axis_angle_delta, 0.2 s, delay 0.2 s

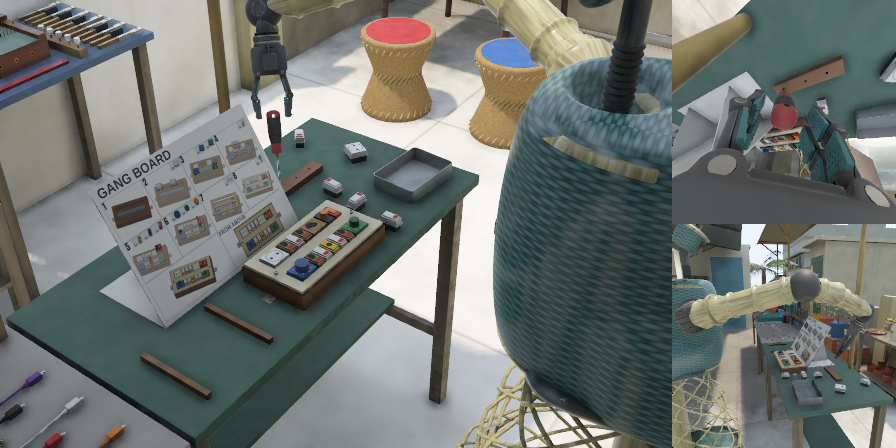R 851 -300 983, -26 36 -90, -80 -60 -1, 56. Base. Camera -111 1146 1905, 39 -71 -59, -88 -47 -2

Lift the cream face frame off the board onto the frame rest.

position: -0.9 0.1 5.8; rotation: -0.56 -0.37 -0.74 3.9; gripper: 4.2
base: 0.0 0.0 0.0
